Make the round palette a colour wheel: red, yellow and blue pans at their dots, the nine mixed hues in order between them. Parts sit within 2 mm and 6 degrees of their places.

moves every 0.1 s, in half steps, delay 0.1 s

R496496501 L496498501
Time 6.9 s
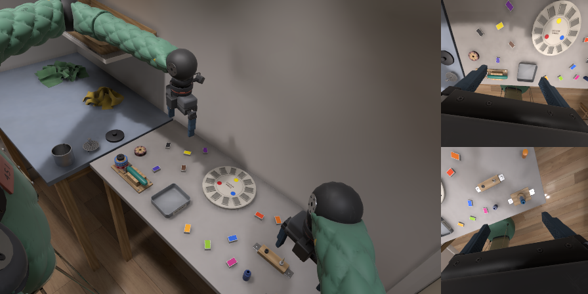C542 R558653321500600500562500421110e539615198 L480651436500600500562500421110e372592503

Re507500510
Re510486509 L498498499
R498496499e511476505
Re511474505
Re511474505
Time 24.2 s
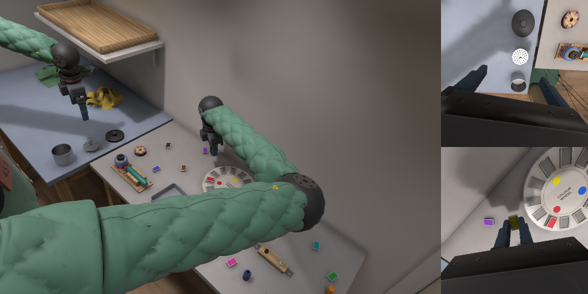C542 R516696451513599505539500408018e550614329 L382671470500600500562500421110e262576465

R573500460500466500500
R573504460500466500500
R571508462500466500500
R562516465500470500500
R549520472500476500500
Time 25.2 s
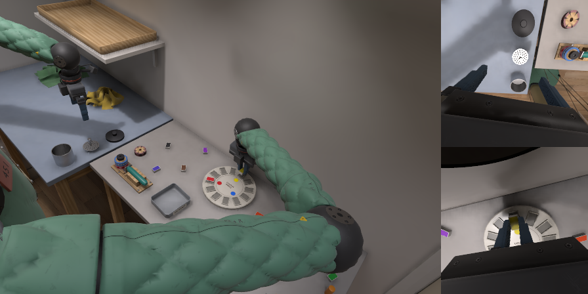C542 R541703438510599510574500433018e557613313 L382671470500600500562500421110e262576465

hold
hold
hold
R501504498
R501510498
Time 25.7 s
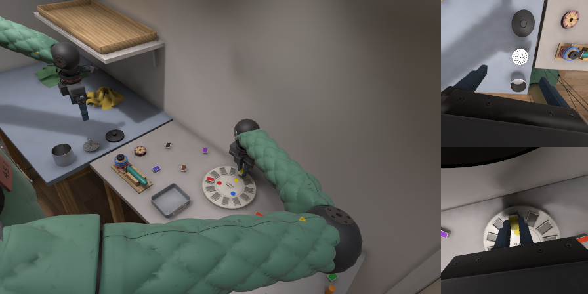C542 R541704438510599510574500433018e557613313 L382671470500600500562500421110e262576465

R501512496
R501510496
R499506498
R499504498
R499502498
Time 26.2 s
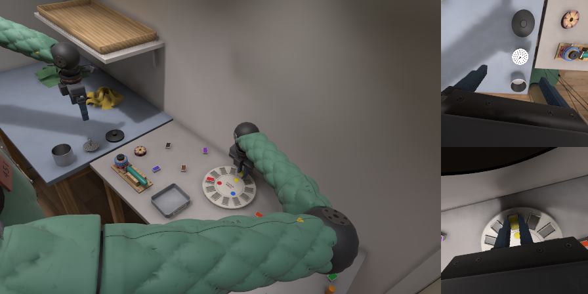C542 R541708439510599510574500433018e556615313 L382671470500600500562500421110e262576465

R499500498500500500510
R499498498500500500506
hold
hold
R501496496
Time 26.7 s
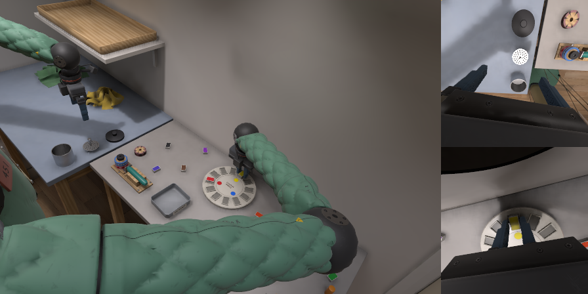C542 R541708439510599510574499433024e556615314 L382671470500600500562500421110e262576465

R501486496
R500472494502502501508
R495458480499506502500
R492452460497510503500
R490456433497516503500
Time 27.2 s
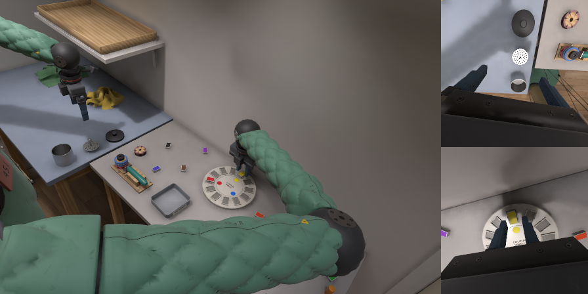C542 R540701434509599509571500430032e558612309 L382671470500600500562500421110e262576465

R485468406497520503500
R484480394496520505500
R482488393496520505500
R482494393496520505500
R481498391496520505500
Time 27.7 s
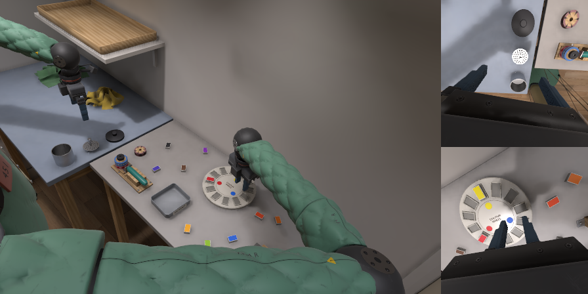C542 R536696407507600505556500417032e563609286 L382671470500600500562500421110e262576465

R482502393496520505500
R482504393496522505500
R483508391496522507500
R481516395496520507500
R483528410496518505500
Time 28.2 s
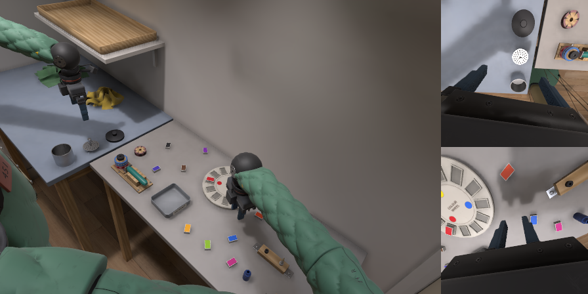C542 R531697381503600502541500409032e564610266 L382671470500600500562500421110e262576465

R489534437499514504500
R494534463499510504500
R497530482
R499520496500502500500
R499510498
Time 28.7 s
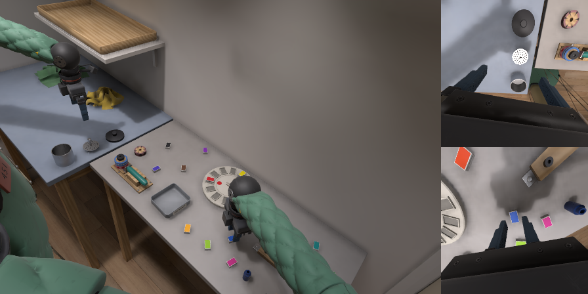C542 R529706369500600500532500405032e562613253 L382671470500600500562500421110e262576465

hold
hold
R501498498
hold
hold
hold
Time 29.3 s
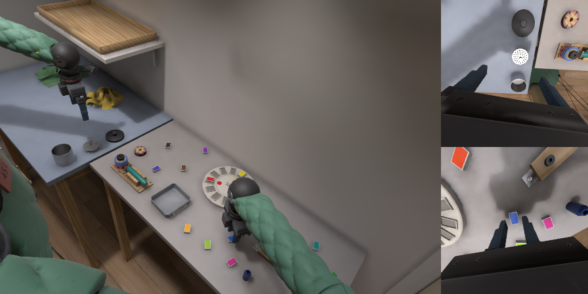C542 R529707369500600500531500405032e561614253 L382671470500600500562500421110e262576465

hold
R500498500
hold
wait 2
R501508496
R501516496
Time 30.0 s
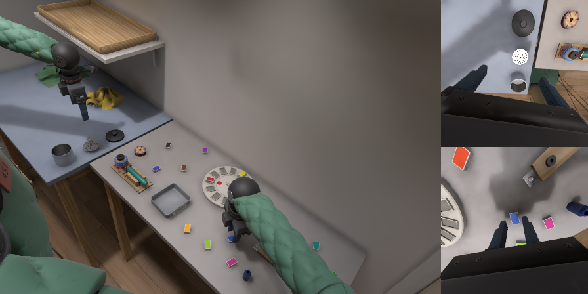C542 R529707370500600500532500405032e561614254 L382671470500600500562500421110e262576465

R501518496
R501516498
R499510498
R499504498
hold
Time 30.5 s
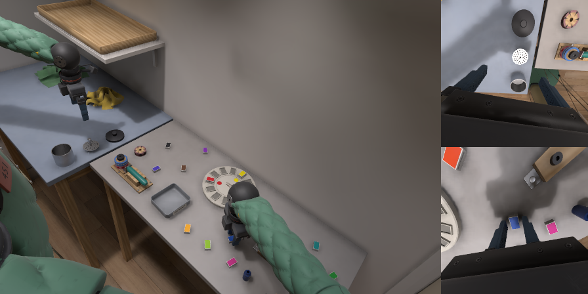C542 R530712370500600500532500405032e561617254 L382671470500600500562500421110e262576465

R499498498500500500468
Re503496511
hold
R501498498
hold
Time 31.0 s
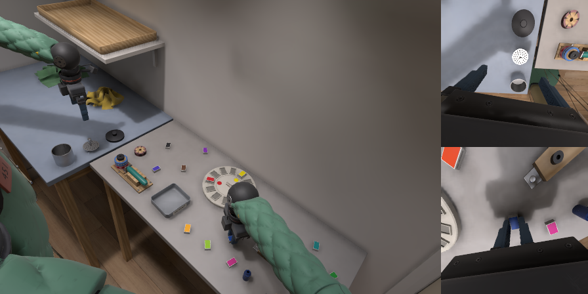C542 R529712370500600500532500405018e561616255 L382671470500600500562500421110e262576465

hold
R501496496
R501486496
R499476498500504500500
R498472499500514500500
R499470502500522500500
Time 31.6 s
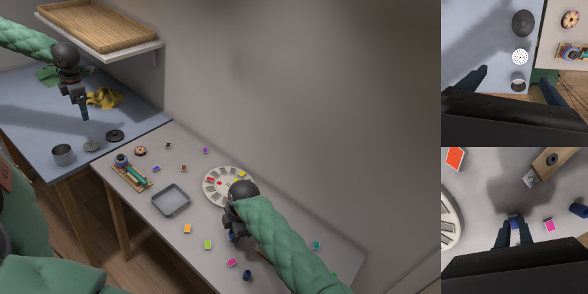C542 R529709370500600500529500404018e561615254 L382671470500600500562500421110e262576465

R500466506500530500500
R501466511500534500500
R502468515500534500500
R503470519500534500500
R504476524500534500500
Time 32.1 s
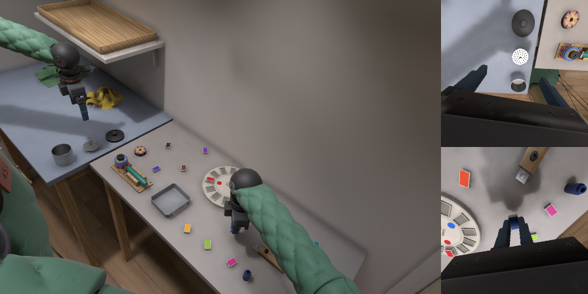C542 R530700374500600500497500400018e562614256 L382671470500600500562500421110e262576465

R503480528500536500500
R502484530500536500500
R504486532500534500500
R505490533500534500500e502506538
R503492534502536499500e501504540
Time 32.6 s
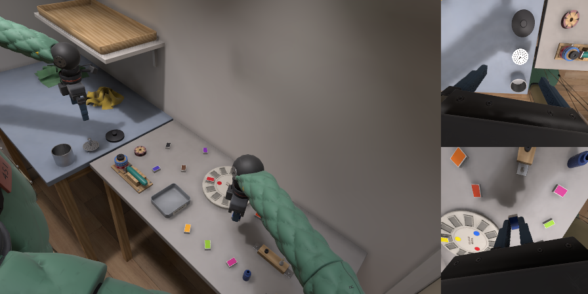C542 R531697382500600499467499406018e562615261 L382671470500600500562500421110e262576465

R503494534502536499500e498514539
R504496532500534500500e497518534
R503498534500534500500e497516541
R505498535501536498500
R503500534502536501500
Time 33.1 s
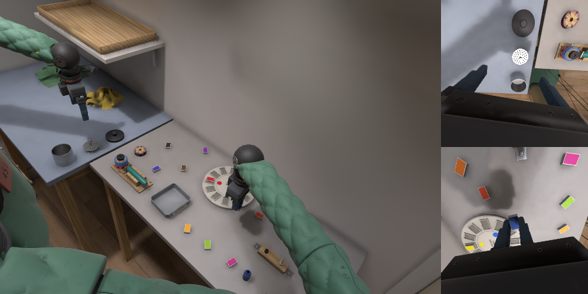C542 R532696392500600500437500422018e562618270 L382671470500600500562500421110e262576465

R504500532502534501500
R504502532500534500500
R504506532501536498500
R504508530501534498500
R504512530500534500500
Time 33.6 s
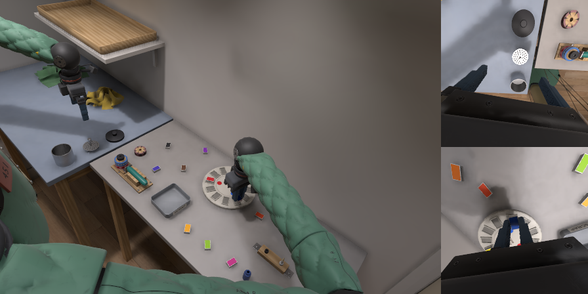C542 R533698401500600500415500447018e560622279 L382671470500600500562500421110e262576465

R504516522500532500500
R501518513502526501500
R500518506502518499500
R500514500501508498500
R501510498500502500500
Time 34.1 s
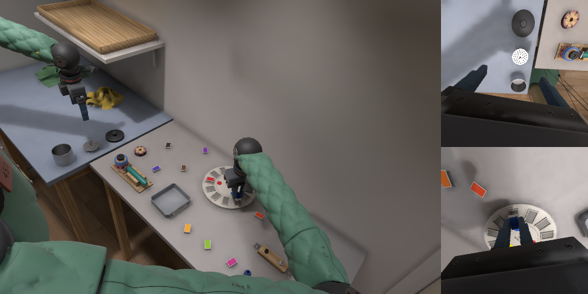C542 R534703406500600500405500469018e558627284 L382671470500600500562500421110e262576465

R501506498
R499502498
hold
hold
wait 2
R499504496500502500500
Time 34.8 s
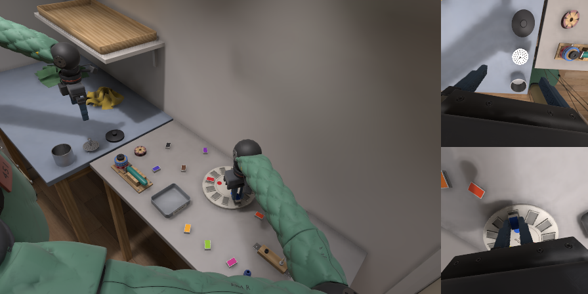C542 R534705406500600500405500469018e558628284 L382671470500600500562500421110e262576465

R499510496
R501512498500502500500
R501510498
R499508498
R499506498
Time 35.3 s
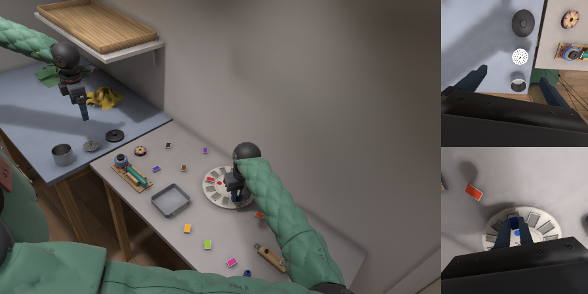C542 R534708406500600500404500471018e557629284 L382671470500600500562500421110e262576465

hold
R501500498500500500510
R501500498500500500506
hold
hold
R499496498
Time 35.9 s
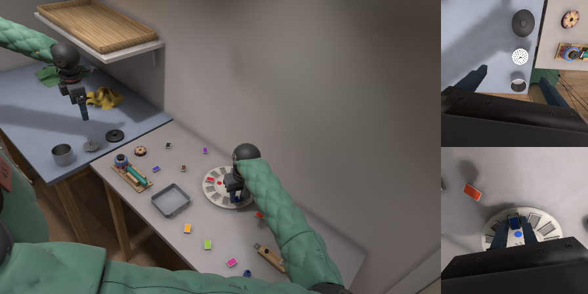C542 R534709406500600500404500471024e557630284 L382671470500600500562500421110e262576465

R499484496
R501470496500498500508
R506458493500488500500
R511452489500476500500
R528454481500466500500
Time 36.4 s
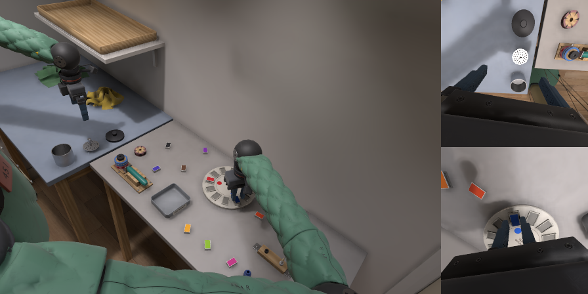C542 R534704406500600500406500467031e558627283 L382671470500600500562500421110e262576465

R541464472500462500500
R549480466500462500500
R554492463500464500500
R551506464499464502500e506480477
R549518466500464500500e503488480
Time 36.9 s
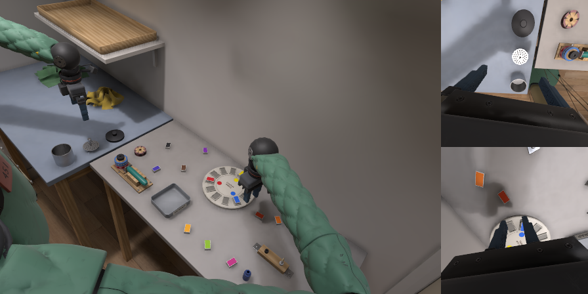C542 R546696399500600500422500437032e561619275 L382671470500600500562500421110e262576465

R536528475500466500500
R524538482500470500500
R511534491500478500500
R501524496502488501500
R499516498
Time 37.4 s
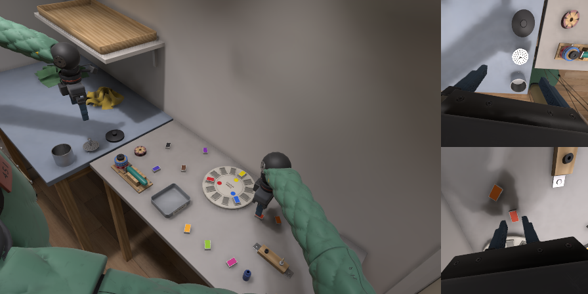C542 R554705393500600500445499417032e561619271 L382671470500600500562500421110e262576465

R501510496
hold
hold
hold
R498506499
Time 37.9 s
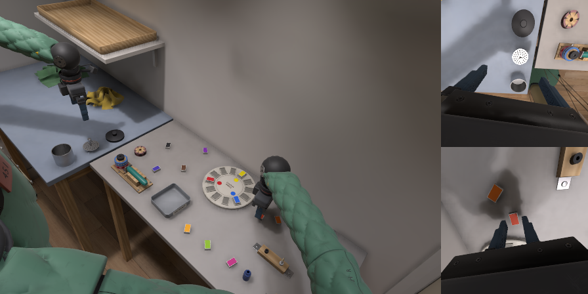C542 R554707393500600500445500416032e561620271 L382671470500600500562500421110e262576465

R498516499
R499518498
R501516498
R501510498
R499504498
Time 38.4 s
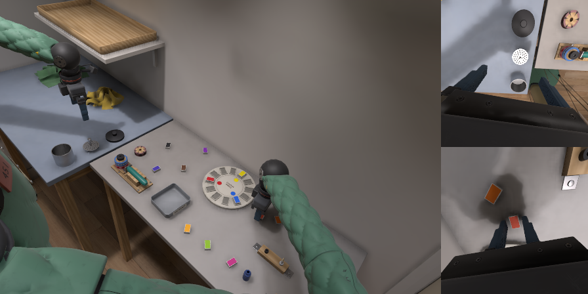C542 R554712394500600500445500416032e561622272 L382671470500600500562500421110e262576465

hold
R499498496500500500468
hold
hold
hold
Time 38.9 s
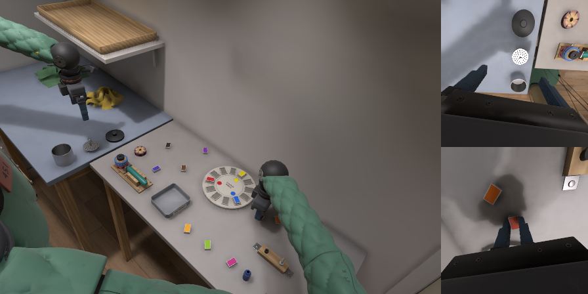C542 R554712393500600500445500416018e560622272 L382671470500600500562500421110e262576465

R499496498
R499486498
R498470501
R489450509500502500500
R477438523500504500500
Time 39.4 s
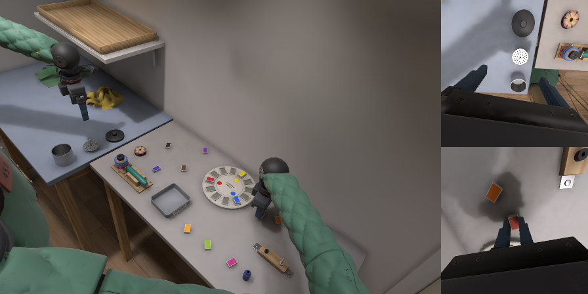C542 R553707394500600500445500417018e561620272 L382671470500600500562500421110e262576465

R459442545500506500500
R439454564500508500500
R427470575498508499500
R429482578500506500500
R427492577502506501500e484510595
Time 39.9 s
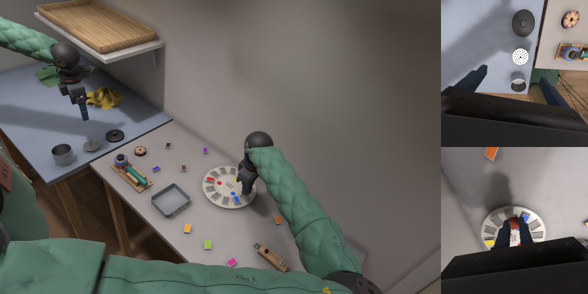C542 R539697410500600499440499420018e561619285 L382671470500600500562500421110e262576465

R427496575502508499500e479512596
R427502575501508498500
R428508571500508500500
R437514563502506501500
R448522554502504501500
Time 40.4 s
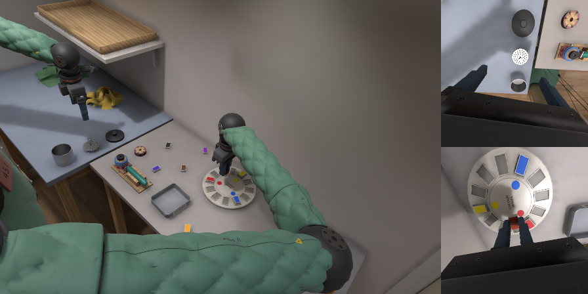C542 R520698431500600500434500425018e555623309 L382671470500600500562500421110e262576465

R471526531500504500500
R487522509
R498516499
R499508498
R499502498
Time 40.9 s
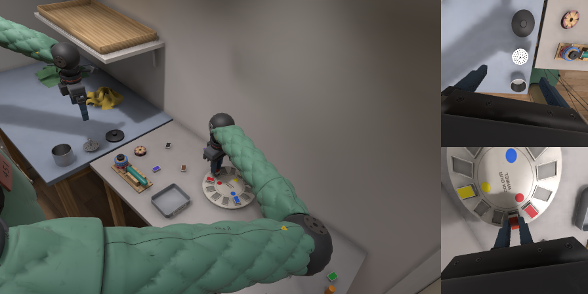C542 R514704437500600499433500426018e551628318 L382671470500600500562500421110e262576465

hold
hold
hold
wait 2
R501496496
R502496494
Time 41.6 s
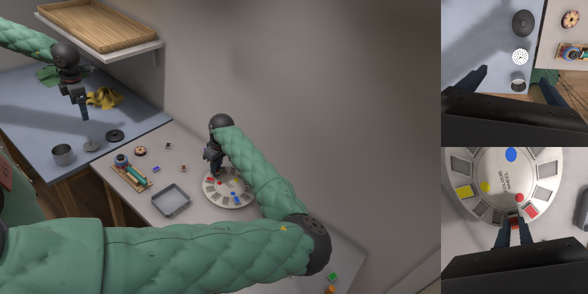C542 R514705437500600500433500426018e550628318 L382671470500600500562500421110e262576465

R499496496
hold
hold
hold
R501504498
R501510498500502500500
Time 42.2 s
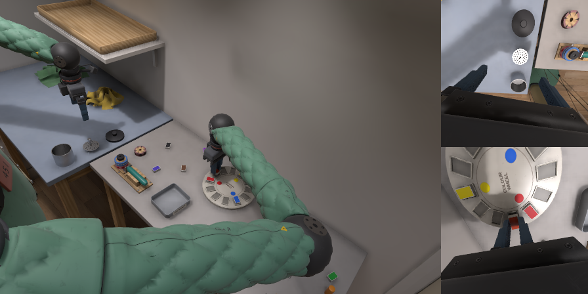C542 R514705437500600500433500426018e550628318 L382671470500600500562500421110e262576465

R499510498
R499508498
R499508498
R501506498
hold
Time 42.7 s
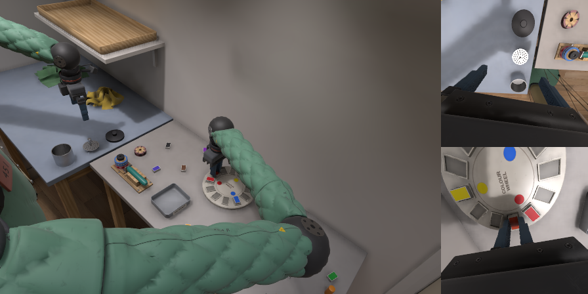C542 R514708437500600499432500427018e550629318 L382671470500600500562500421110e262576465

R499500498502500501510
R499498498502500501506
R499498498500500500500
hold
R501496498
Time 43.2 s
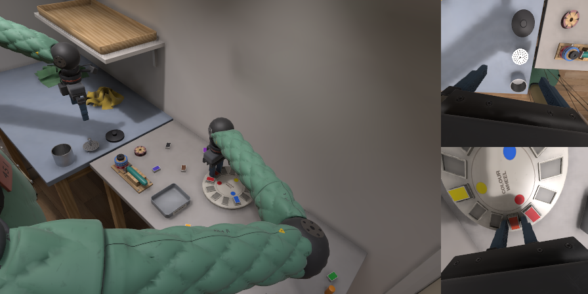C542 R514708437500600500432500427024e550630318 L382671470500600500562500421110e262576465

R501484496
R502470494500498500519
R514458485500490500500
R533450470500482500500
R556458449500474500500
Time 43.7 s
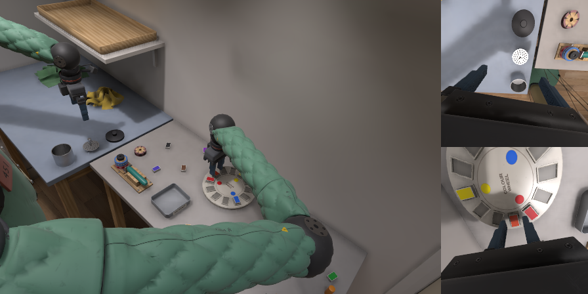C542 R516702435500600500436500423043e553625314 L382671470500600500562500421110e262576465

R572470437500468500500
R582480427500466500500
R582488427500464500500
R585492426500464500500
R584496428500466500500
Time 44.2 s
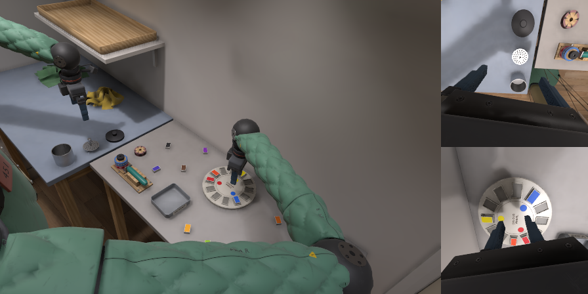C542 R535696419500600500460500408043e560618297 L382671470500600500562500421110e262576465

R584500428500466500500
R585502426500466500500
R581506427500466500500
R580514429500466500500
R571524439500470500500
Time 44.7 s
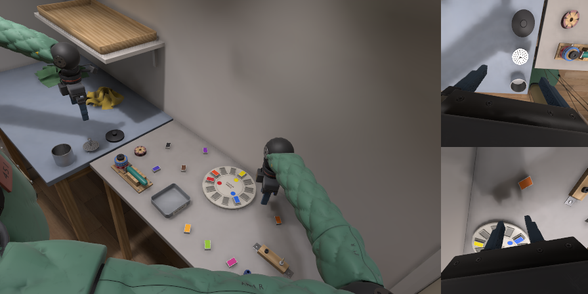C542 R558697400500600500492500400043e563613276 L382671470500600500562500421110e262576465

R555534451500474500500
R531536471500482500500
R512530487500490500500
R503520497
R501508496
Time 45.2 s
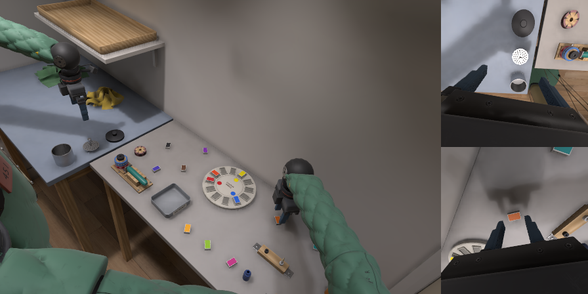C542 R570706390499600500513500401043e563614268 L382671470500600500562500421110e262576465

R499502496
hold
hold
hold
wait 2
R498498499
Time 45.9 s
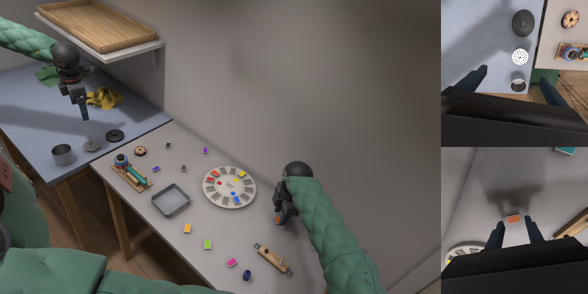C542 R571707389500600500513500401043e563615268 L382671470500600500562500421110e262576465

hold
hold
hold
R501506498
R502516499500498500500
R501520498
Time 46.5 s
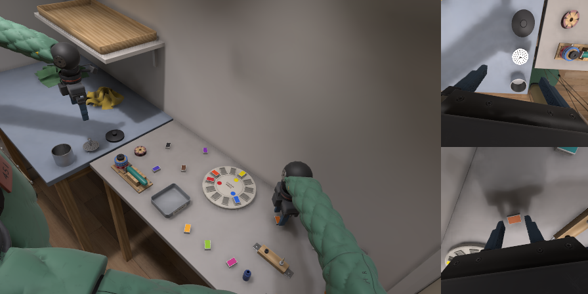C542 R571709390500600500513500401043e563615269 L382671470500600500562500421110e262576465

R499516498
R499510498
R499504498
hold
R500498500500500500460
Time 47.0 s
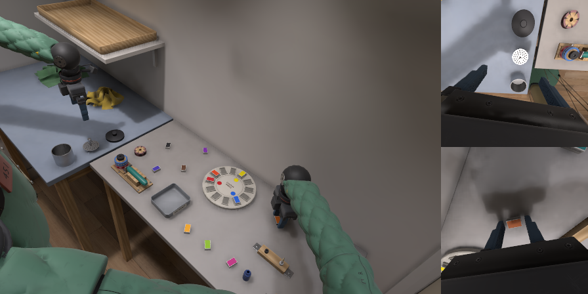C542 R571712390500600500514500401043e562617270 L382671470500600500562500421110e262576465

R500498500500500500460
R501496498500500500460
R499496498501500498462
hold
hold
